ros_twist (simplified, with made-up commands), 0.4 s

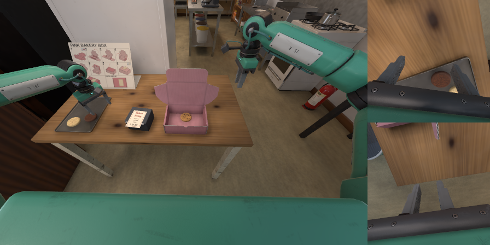R 634 -242 249, -1 -6 -100, 100 -1 -1, 30. L 595 455 116, 5 2 -100, -81 58 -3, 88. Base. Camera 131 2 577, 62 1 -78, 2 -100 0

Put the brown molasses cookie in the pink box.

right_twist: {linear: {x: 0.000, y: 0.000, z: 0.000}, angular: {x: 0.00, y: 0.00, z: 0.00}}
right_gripper: {position: 0.030}
left_twist: {linear: {x: 0.025, y: 0.168, z: -0.063}, angular: {x: -0.04, y: 0.04, z: 0.35}}
left_gripper: {position: 0.088}
cmd_vel: {linear: {x: 0.000, y: 0.000}, angular: {z: 0.000}}
